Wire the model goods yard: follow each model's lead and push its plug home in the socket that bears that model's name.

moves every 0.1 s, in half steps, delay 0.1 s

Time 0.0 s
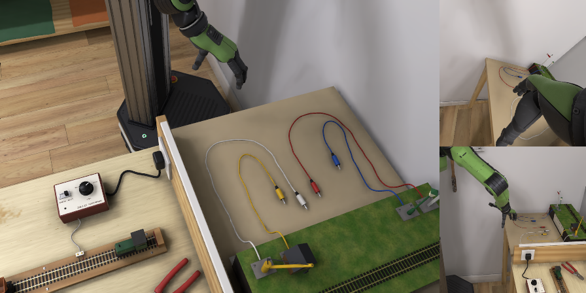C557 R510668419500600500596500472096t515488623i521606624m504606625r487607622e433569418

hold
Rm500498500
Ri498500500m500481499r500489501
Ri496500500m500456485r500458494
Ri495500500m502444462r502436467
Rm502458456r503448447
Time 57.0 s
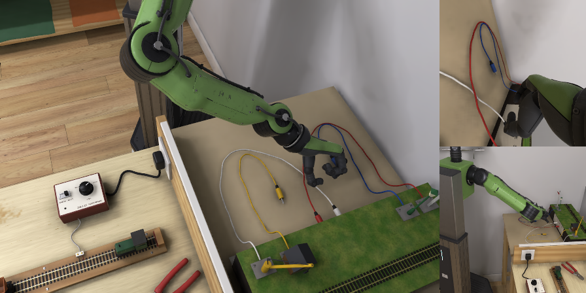C557 R571691354531571437592493538013t517527606i517567608m506543574r490541566e468621381

B500500452
B500500470
hold
R504498502
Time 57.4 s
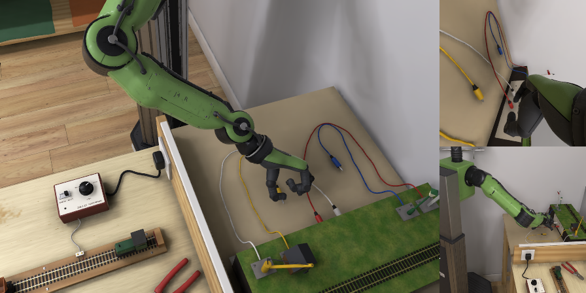C557 R552691345525571434596492527013t517527606i517567608m506543574r490541566e456621385

hold
hold
hold
R497508516498496502500
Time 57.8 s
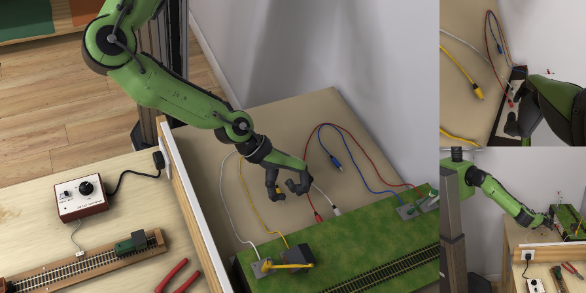C557 R553691345525571434596493528013t517527606i517567608m506543574r490541566e457621384

R495518535495492506500
R490534553491488509500
R487542559489486507500
R490540543490488503500
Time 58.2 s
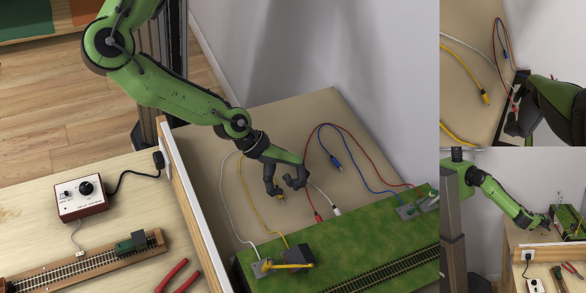C557 R552695353526569432594498534013t517527606i517567608m506543574r490541566e454628389

R496528520492494501500
R500516504
hold
hold
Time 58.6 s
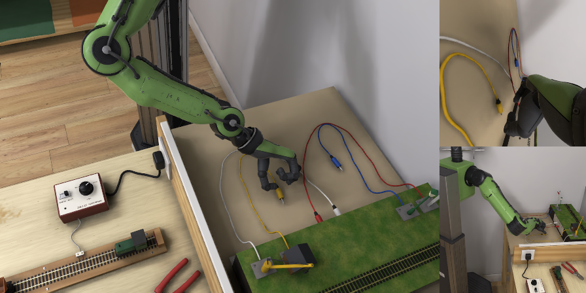C557 R551700357528566430593500537013t517527606i517567608m506543574r490541566e452634394

hold
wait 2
R500502500
R500506500
Re500504498
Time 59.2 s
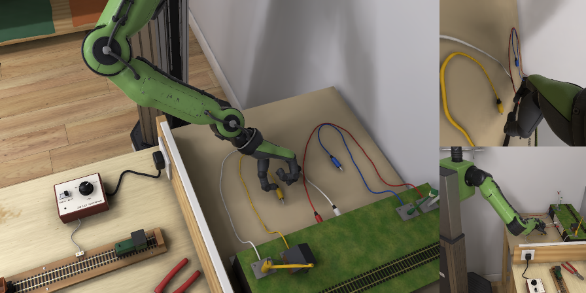C557 R551701357528566430593500537013t517527606i517567608m506543574r490541566e452634394

hold
hold
hold
hold
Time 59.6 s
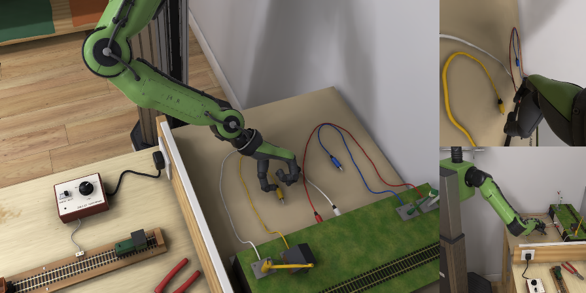C557 R551701356528566430593500537013t517527606i517567608m506543574r490541566e452634393

R500510500500504498500
R500522502502510498500
R500530502504516498500
R502530504504516498500
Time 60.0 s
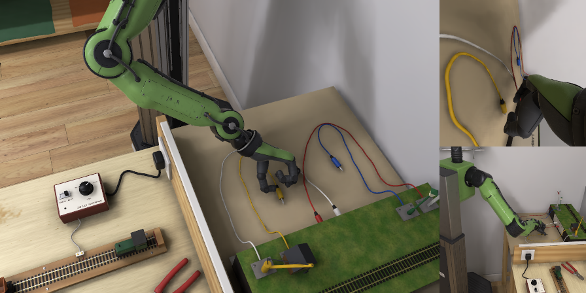C557 R551704357525566430594499533013t517527606i517567608m506543574r490541566e453640397

R502526502504514500500
R502518502504510500500
R500508500
R500502500
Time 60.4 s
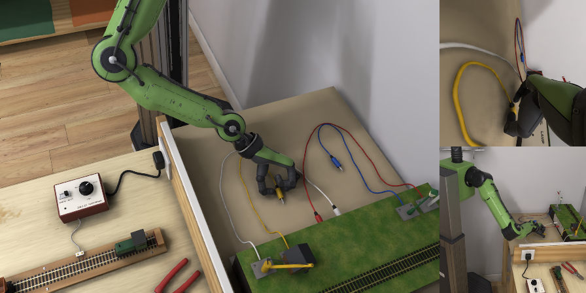C557 R551709357520568430597497525013t517527606i517567608m506543574r490541566e454646401

hold
Rt501504500i501495500
Rt501505500
Ri501494500
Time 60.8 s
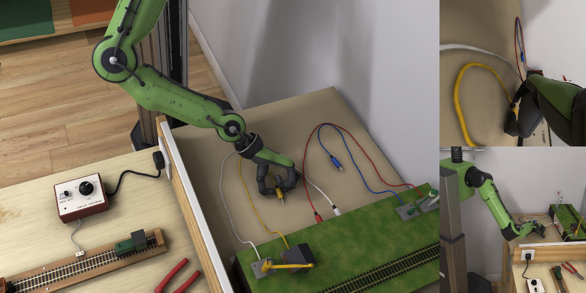C557 R551709357520568430597497525009t517530606i518564608m506543574r490541566e454645401

Ri500494500
Ri500495500
Rt500502500i500494500
Rt500503500i501494499
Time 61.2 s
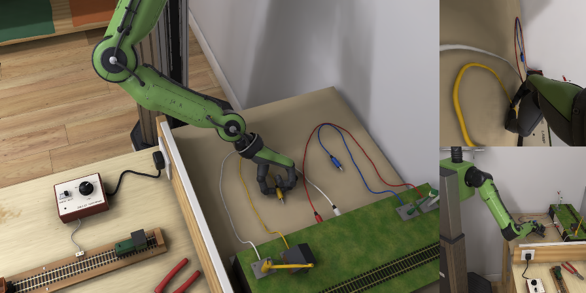C557 R551709357520568430597497525003t518532606i518558609m506543574r490541566e454645401

Rt500501500i500499499
Rt501502498i501496497r500500499
Rt501506496i501493495m500500497r500500497
Rt501505497i501493496
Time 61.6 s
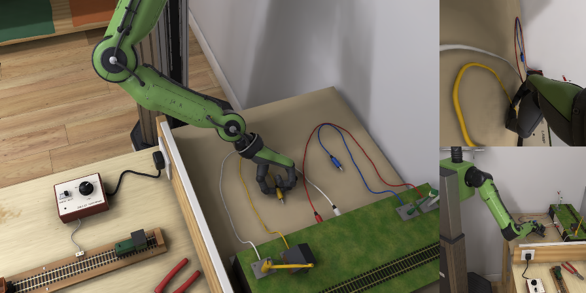C557 R551709357520568430597497525002t518534606i518557608m506543573r490541565e454645401

Rt500503498i501494497m500500497r500500497
Rt500504498m500500497r500500497
Rt500502499i501496498m500500497
Rt500503498i501495497m500500497r500501497
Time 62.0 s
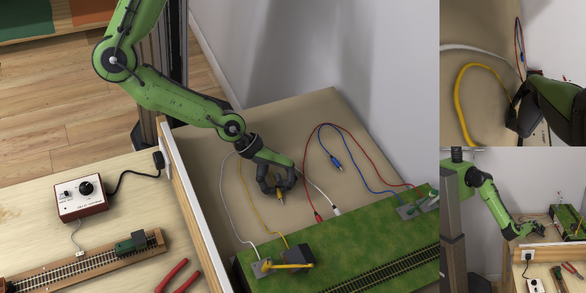C557 R551709357520568430597497525001t518534606i518558608m506543569r490541561e454645401

R500498500t500502499i501495498m500500497r500501497
R500480500498502504500i501495497m500500497
R498456498497504508500i501495498m500500497r500501497
R485434491495506514500m500501498
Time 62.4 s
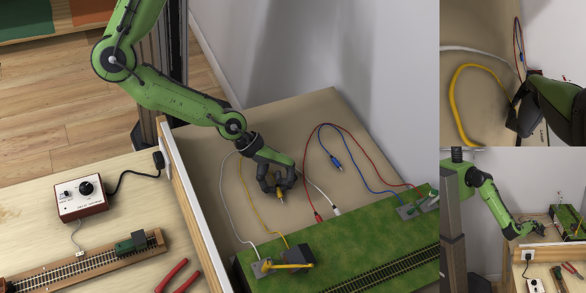C557 R551705357517568429597500523001t518534606i519558608m506543565r490542558e454642398

R473426488496508518500m500501498
R473434490496508518500m500501499
R479450492495508516500t500503498i501495497
R488474495i501494496m500501499r500501500
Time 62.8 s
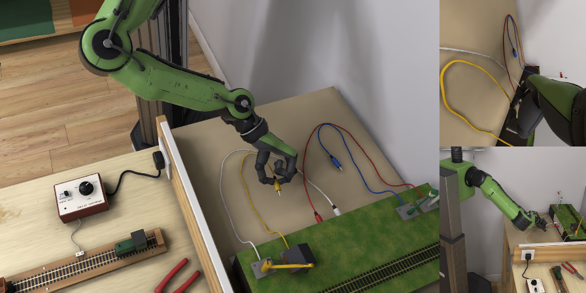C557 R545692354505567426597513518002t518534606i519557608m506544564r490542556e455621385

R494490499498502504500t500502498i501496497
Rt500502499
hold
Rm500500501
